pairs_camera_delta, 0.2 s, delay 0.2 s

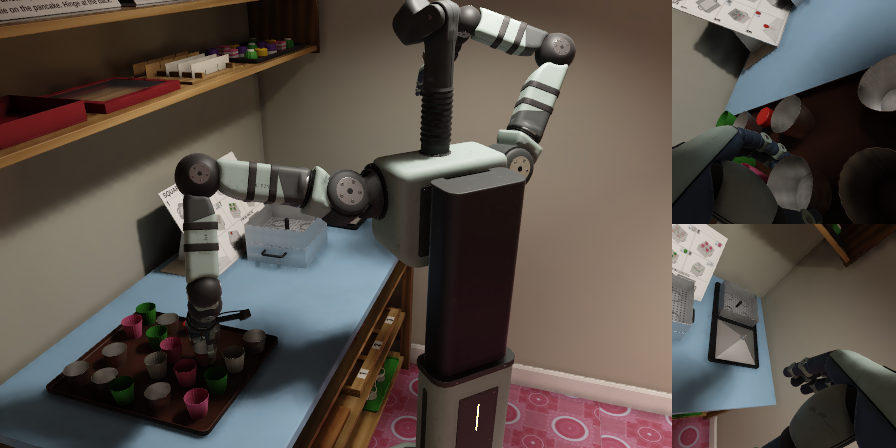R 255 -355 1593, 3 91 41, -41 -36 84, 81, tips 13 -10 103, 18 89 104, 3 90 105, -11 90 102. L -301 289 1341, 2 91 41, 48 36 -80, 45, tips 13 -12 104, 20 -70 106, 5 -70 105, -9 -34 53. Base. Camera 863, -3 -91 -42

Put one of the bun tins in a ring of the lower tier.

R: position x=+1 y=+0 z=+1 rotation rx=+0.0 ry=+0.0 rz=+0.1 | L: position x=+7 y=-72 z=+17 rotation rx=-0.1 ry=+0.5 rz=+0.1 grip=-14 thumb thumb_x=+0 thumb_y=-3 thumb_z=+0 index index_x=+0 index_y=+0 index_z=-1 middle middle_x=+0 middle_y=+5 middle_z=-1 ring ring_x=+0 ring_y=+0 ring_z=-2 | base forward=+0 left=+0 turn_left=+0.0
